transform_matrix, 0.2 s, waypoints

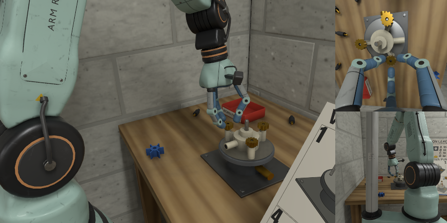R 359 162 119, 12 -16 -98, -90 41 -17, 29, tips 0 -23 146, 21 11 147, -18 11 146. Base. Camera 119 -375 421, 16 89 -42, 97 -21 -9
matrix: -0.427 -0.897 0.116 0.359 -0.899 0.407 -0.161 0.162 0.097 -0.173 -0.980 0.119; gripper: 0.029; thumb: 0.000 -0.023 0.146; index: 0.021 0.011 0.147; middle: -0.018 0.011 0.146
base: 0.000 0.000 0.000

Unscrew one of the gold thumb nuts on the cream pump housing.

matrix: -0.804 -0.583 0.118 0.359 -0.595 0.787 -0.163 0.162 0.002 -0.201 -0.980 0.119; gripper: 0.033; thumb: 0.000 -0.024 0.146; index: 0.022 0.012 0.147; middle: -0.021 0.012 0.147
